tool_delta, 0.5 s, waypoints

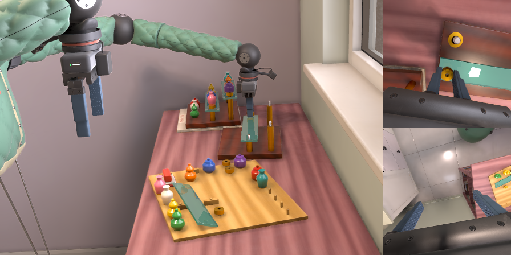R -194 283 945, 0 100 0, 4 0 100, 110. L 170 616 2002, 0 100 0, -17 0 -98, 24. Base. Camera 1463, -2 31 95, 100 7 0

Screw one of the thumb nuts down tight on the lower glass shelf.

R500500500 L500500501500500501511 B500500500
